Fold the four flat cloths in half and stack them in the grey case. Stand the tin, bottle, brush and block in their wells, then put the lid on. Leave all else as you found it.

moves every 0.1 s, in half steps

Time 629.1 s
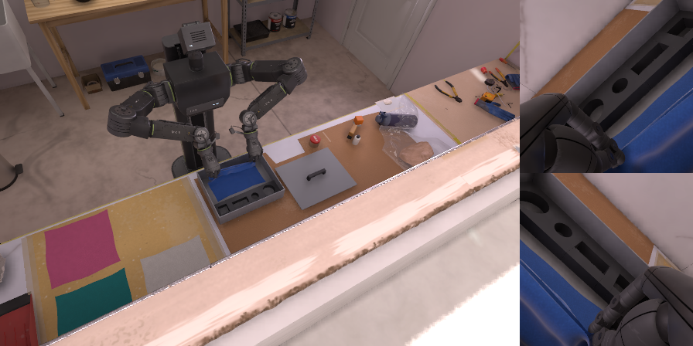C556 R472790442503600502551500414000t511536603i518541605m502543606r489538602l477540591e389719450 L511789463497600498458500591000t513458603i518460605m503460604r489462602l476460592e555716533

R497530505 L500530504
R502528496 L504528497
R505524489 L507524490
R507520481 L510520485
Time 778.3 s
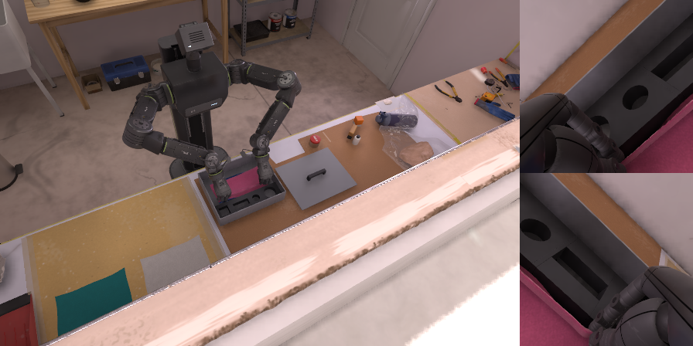C556 R485801420503600502551500414000t513535605i518542606m503539606r489538602l476540592e402726443 L524801440496600498459500591000t513470606i518459605m503461606r489462602l476460592e549727524

R496498507t500500498i499506500m500510500r500510501l499512501 L496500507t501495496i500494500m500488501r499485502l498488501
R496498507t500486500i500515500m500516500r500518500l500520500 L496500507t500510498i500484500m500483500r499483501l500481500
Rt500482500i501518500m501514500r500513500 L496498507t499514499i499483500m501482499r500485500l501486499
R497498505i501512500m501512500r501508499l501508499 Li499487500r501491499
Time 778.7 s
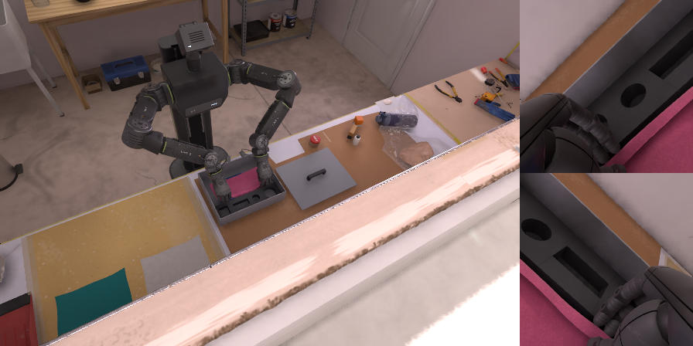C556 R485801421503600502550500413017t513525604i518556606m503553605r489554602l476558592e402726443 L524801441497600499459500591018t513475604i518445606m503446605r488444603l476443592e549727524

Rt500494500i500504499r501506500l501504499 Li499495500l501495499
R498496503r500504500l501502500 L498496503t500502500m500499500
Ri500499500m500501500
R499494502 L498494503
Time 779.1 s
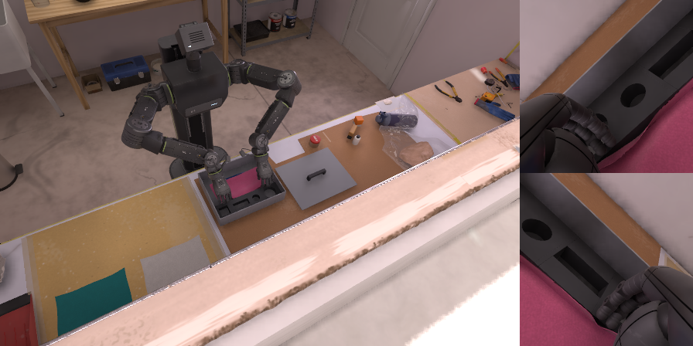C556 R484801421503600502550500413029t513519604i518560605m504560605r490559602l477562592e401726443 L524801441497600499459500591029t513481604i517440606m504440605r489440602l477438592e549726524

R499492502 L499492502
R499484502 L499486502
R499474502 L499476502
R500464500e501480507 L500464500
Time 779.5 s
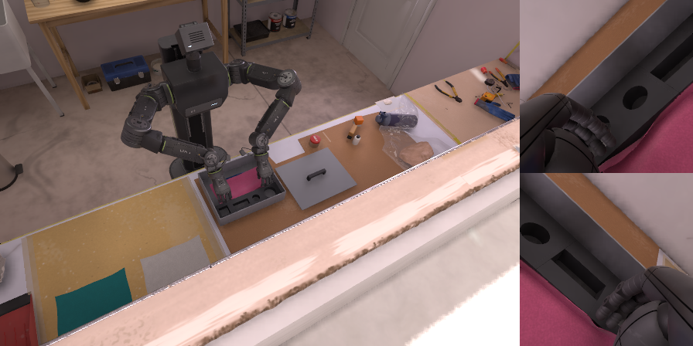C556 R484800421503600502550500413028t513519604i518559605m504560605r489560602l477562592e401725443 L524800441497600499459500591029t513482604i517440606m504441605r489440602l477438592e549726525

R501454498e500474509 L501452498
R503446499 L502444497
R504444498 L503442495
R504444493 L504444493
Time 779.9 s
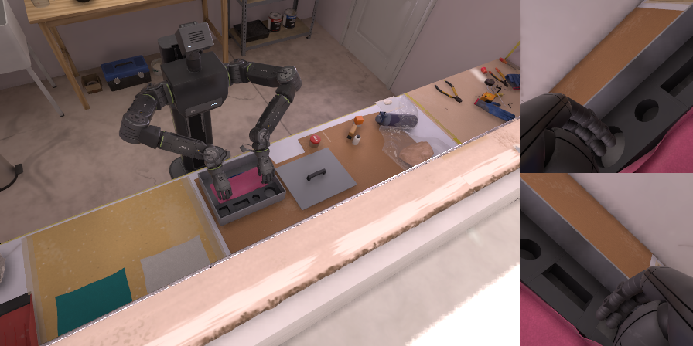C556 R485791420503600502550500413028t513519604i518559605m504560605r489560602l477562592e400721445 L524791440497600499459500591029t513482604i517440606m504441605r489440602l477438591e549722526

R504452489 L505452491
R505460487 L506462490e491484500
R504474493 L504474493
R502486497 L502486497
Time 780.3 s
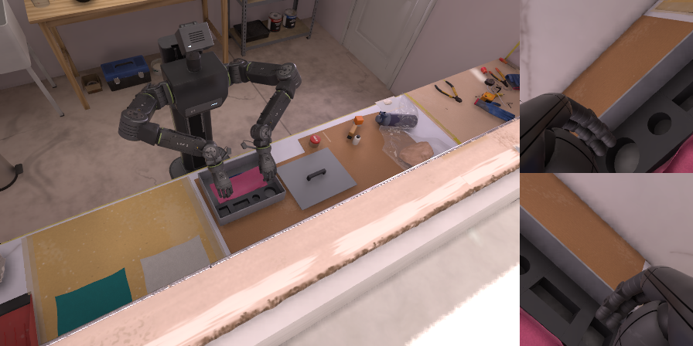C556 R486784418503600502550500413028t513519604i518559605m504560605r489560602l477562592e400719446 L525784438497600499459500591029t513482604i517440606m504441605r489440602l477438591e548719527

hold
hold
hold
hold
B500495500
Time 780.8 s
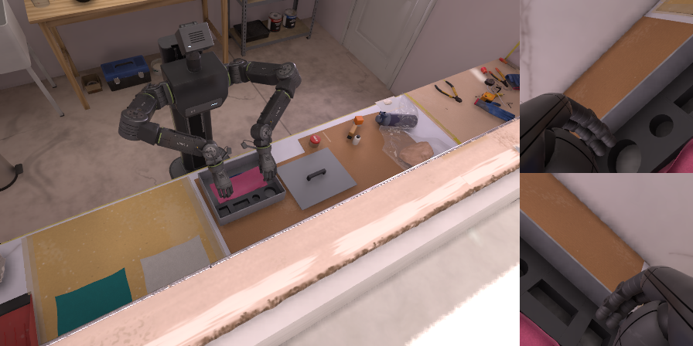C556 R486784418503600502550500413028t513519604i518559605m504560605r489560602l477562592e400718446 L525784438497600499459500591029t513482604i517440606m504441605r489440602l477438591e548719527

B501486500
B501475500
B502465500
B502457500
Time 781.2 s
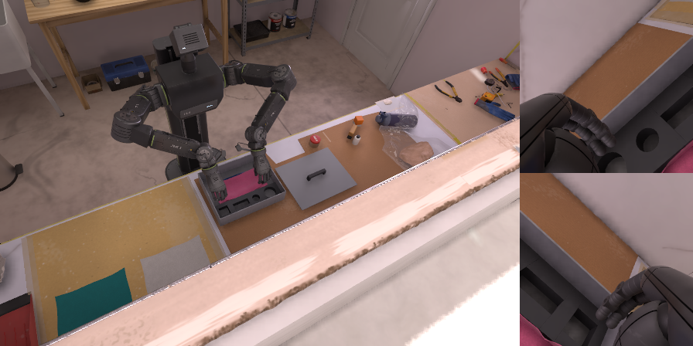C556 R478784413503600502550500413028t513519604i518559605m504560605r489560602l477562592e391718441 L517784433497600499459500591029t513482604i517440606m504441605r489440602l477438591e539719521

B503450500
B503444500
B503439500
B503436500
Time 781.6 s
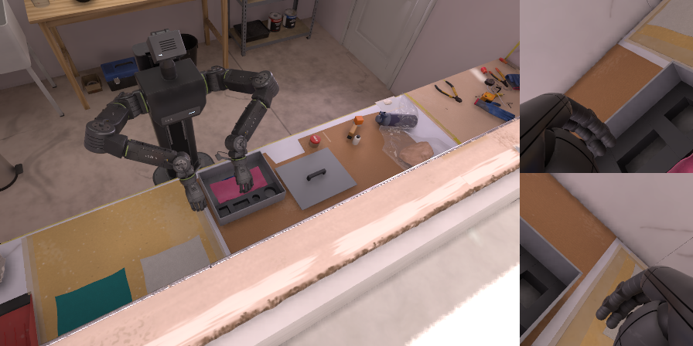C556 R461784402503600502550500413028t513519604i518559605m504560605r489560602l477562592e371718428 L500784422497600499459500591029t513482604i517440606m504441605r489440602l477438591e519719509

B504434500
B504434499
B503436499
B503440500
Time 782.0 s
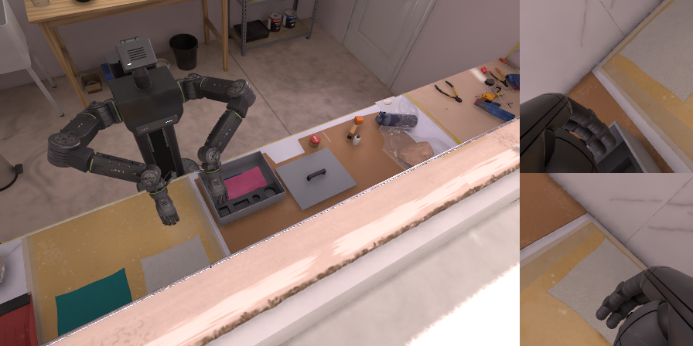C556 R433784384503600502550500413028t513519604i518559605m504560605r489560602l477562592e347718412 L472784404497600499459500591029t513482604i517440606m504441605r489440602l477438591e495719493

B503446500
B502452500
B502460500
B502469500
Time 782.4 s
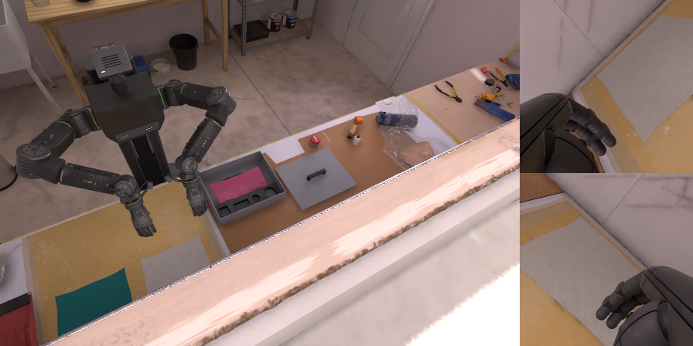C556 R414784372504600502550500413028t513519604i518559605m504560605r489560602l477562592e329718401 L454784393497600499459500591029t513482604i517440606m504441605r489440602l477438591e477719482

B501478500
B500488500
hold
hold
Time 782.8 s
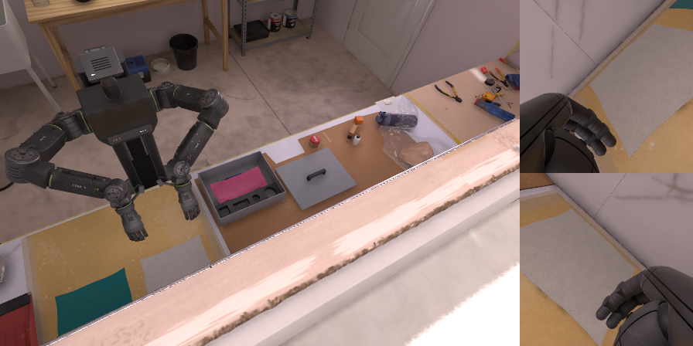C556 R409784369504600502550500413028t513519604i518559605m504560605r489560602l477562592e323718398 L448784389497600499459500591029t513482604i517440606m504441605r489440602l477438591e472719478

hold
hold
hold
hold
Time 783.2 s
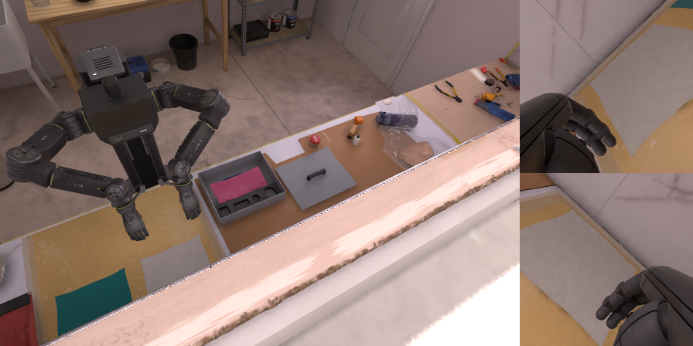C556 R410784369503600502550500413028t513519604i518559605m504560605r489560602l477562592e323718398 L449784390497600499459500591029t513482604i517440606m504441605r489440602l477438591e472719478

hold
hold
R500502496 L500500496
R502504488 L502502488
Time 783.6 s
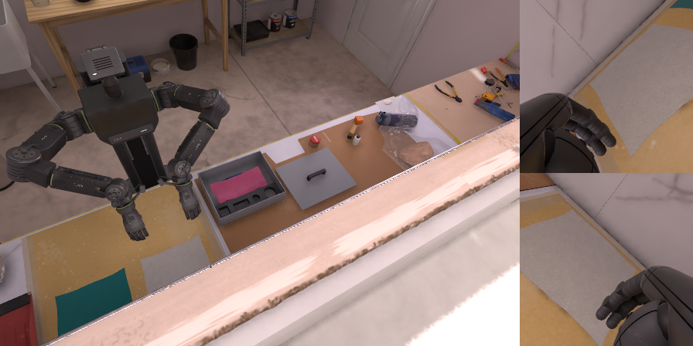C556 R410784369503600502550500413028t513519604i518559605m504560605r489560602l477562592e323719398 L449784390497600499459500591029t513482604i517440606m504441605r489440602l477438591e472719478

R505508475 L505506475
R507510467 L509510468
R511514460 L511516460
R511518456498500499500 L512518454498500499500
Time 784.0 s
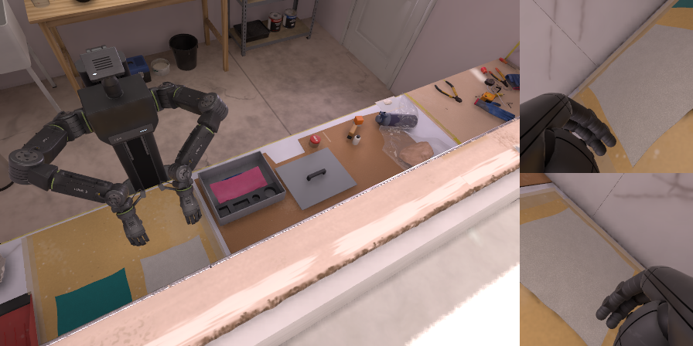C556 R411785365503600502550500413028t513519604i518559605m504560605r489560602l477562592e325721397 L450785385497600499459499591029t513482604i517440606m504441605r489440602l477438591e470721475

R511520456 L512522454
R510522458 L511522456
R508524461 L508524461
R508526465 L506526465
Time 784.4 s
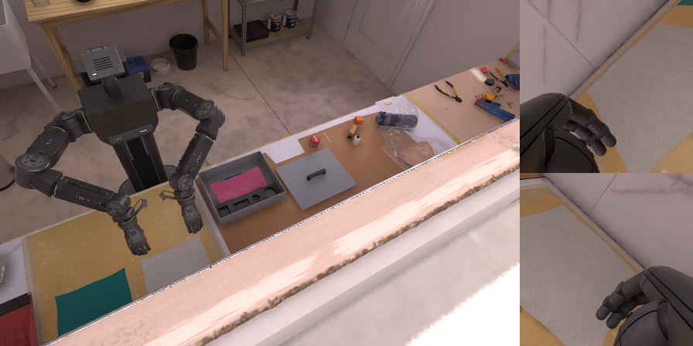C556 R413789357503600502550500413028t513519604i518559605m504560605r489560602l477562592e328725395 L452789377497600499459500591029t513482604i517440606m504441605r489440602l477438591e467726469

R506528469497500501500e523520497 L506528469
R505530475 L505530475
R505530480 L505530480497500501500e485522478
R502530485498500499500 L503532483
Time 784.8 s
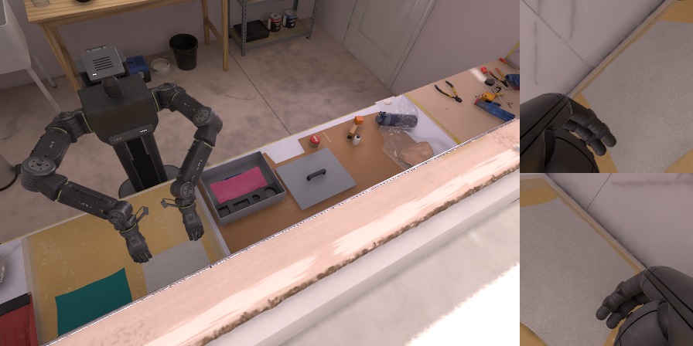C556 R414794352503600501550500413028t513519604i518559605m504560605r489560602l477562592e331728395 L453794372497600499459500591029t513482604i517440606m504441605r489440602l477438591e465730465

R501532489 L502532488
R499534493 L499534493498500499500
R499534497 L498534499
R496536502 L498534503
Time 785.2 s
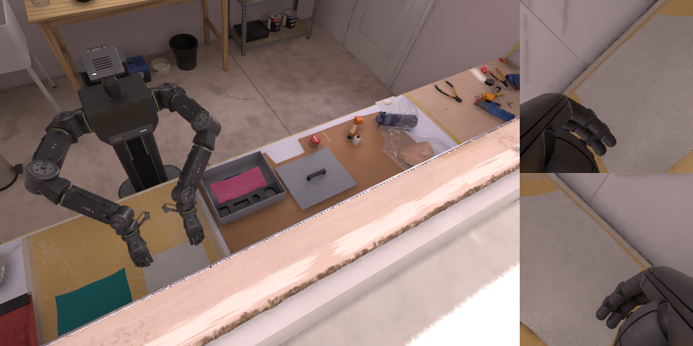C556 R414800350503600501550499414028t513519604i518559605m504560605r489560602l477562592e333732394 L453800370497600498459501591029t513482604i517440606m504441605r489440602l477438591e463733463

R495536509 L497536510
R493538512 L495538513
R494534510 L493536512
R496530507 L495532509
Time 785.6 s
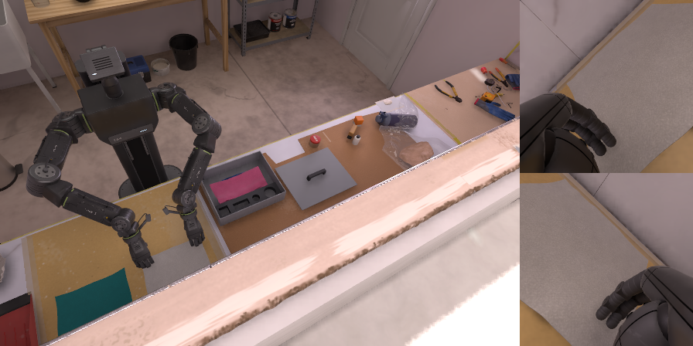C556 R413806351503600501550499413028t513519604i518559605m504560605r489560602l477562592e333735393 L453805371497600498459501591029t513482604i517440606m504441605r489440602l477438591e464736462

R497524505e500528496 L498524503
R498518503e500528496 L499518502
hold
L500504504
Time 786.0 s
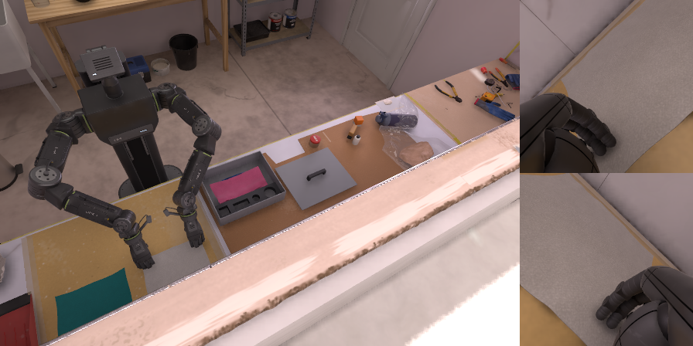C556 R413809351504600501550499413028t513519604i518559605m504560605r489560602l477562592e332738393 L453809371497600498459501591029t513482604i517440606m504441605r489440602l477438591e464738462

R500504504
R501504503 Li501501500m500499501
hold
Lm499500501
Rt500504500i500495500m500495500r500495500l500496500 Lt500496500i500506499m500504500r500505500l500505500
hold
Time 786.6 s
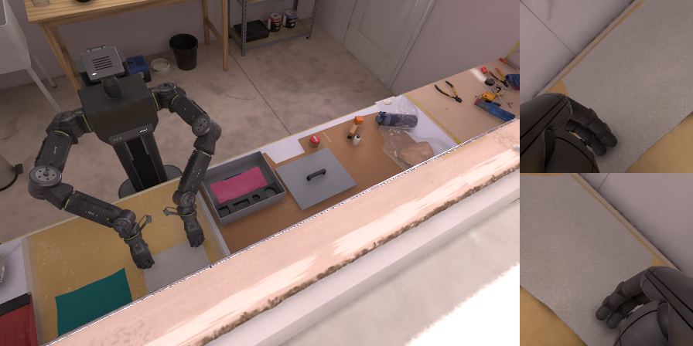C556 R413809351504600501550499413027t512519604i518558605m504559605r489559602l477561592e332738393 L452809371497600497459501591027t513481604i518442605m503442605r489441602l477439592e464738462

Rt500505500i500494500r500495500l500495500 Lt500496500i500505500m500504500r500505500l500505500
Ri500494500m500496500r500495500l500495500 Lt500496500i500503500m500504500r500506500l500505500
Rt501505500i500494500m500496500r500495500l500495500 Lt499496500i500504500m500504500r500505500l500505500
Rt501506500i500494500m500496500r500495500l500494500 Lt499495500i500504500m500504500r500506500l500505500
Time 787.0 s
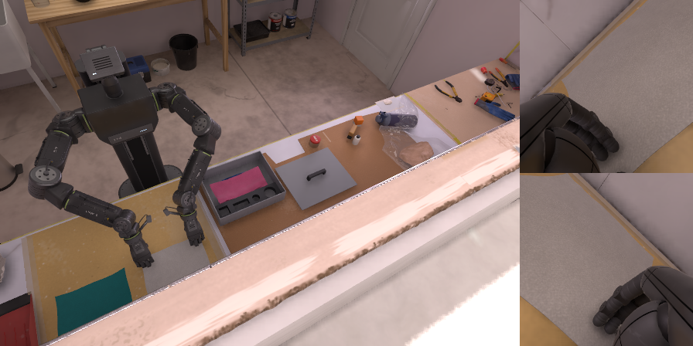C556 R413809351504600501550499413018t512522605i518551606m504553605r489552602l477554592e332738393 L452809371497600498459501591019t513478605i518448605m504447605r489449602l476446592e464738462

Rt500506500i500494500m500496500r500495500l500494500 Lt500495500i500504500m500504500r500506500l500505500
Rt500507499i500493499m500496500r500495500l500494500 Lt500494499i500504500m500504500r500506500l500505500
Rt500508499i500493499m500495500r500495500l500494500 Lt500493499i500504500m500504500r500506500l501505500
Rt500508499i500494499m500495500r500495500l500494500 Li500504500m500504500r500506500l501505500
